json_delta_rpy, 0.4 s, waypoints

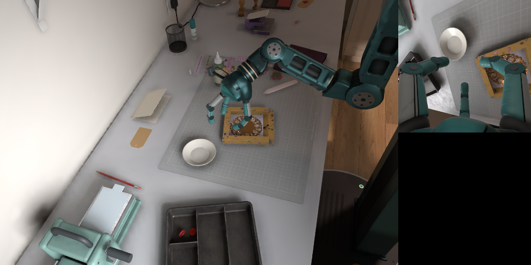R 453 101 873, 29 30 -91, -63 -65 -42, 67, tips 0 -43 151, 36 21 149, -36 21 149. Camera 228 733 1596, 29 -59 -75, -94 -33 -11

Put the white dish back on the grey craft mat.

{"arm": {"position": {"x": -6.5, "y": -6.4, "z": 7.4}, "rotation": {"roll": -0.3, "pitch": 0.3, "yaw": 0.1}, "thumb": {"thumb_x": 0.0, "thumb_y": -0.1, "thumb_z": -0.4}, "index": {"index_x": 0.5, "index_y": 1.0, "index_z": 0.5}, "middle": {"middle_x": -0.4, "middle_y": -0.1, "middle_z": 0.5}}}
